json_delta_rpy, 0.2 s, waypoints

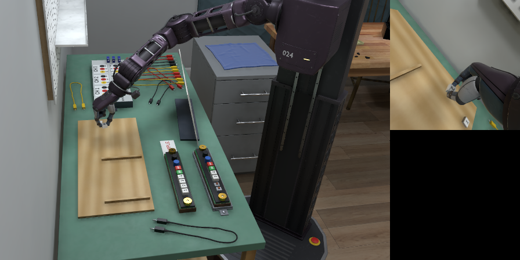R 453 -511 84, 0 0 -100, 85 -52 0, 4, tips 13 28 104, 13 52 105, 5 37 54, -8 34 49, -18 33 44. Base. Camera 1384 378 896, -73 -42 -54, -54 84 7

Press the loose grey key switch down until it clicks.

{"arm": {"position": {"x": 27.8, "y": 92.9, "z": 0.3}, "rotation": {"roll": 0.1, "pitch": -0.2, "yaw": 31.0}, "grip": 0.00, "thumb": {"thumb_x": 4.0, "thumb_y": 29.6, "thumb_z": -14.6}, "index": {"index_x": 5.9, "index_y": -28.5, "index_z": -14.8}, "middle": {"middle_x": 0.0, "middle_y": 0.8, "middle_z": -1.4}, "ring": {"ring_x": 0.0, "ring_y": 0.9, "ring_z": -0.7}, "little": {"little_x": 0.1, "little_y": 0.8, "little_z": -0.7}}, "base": {"forward": -0.5, "left": -0.6, "turn_left": 0.0}}
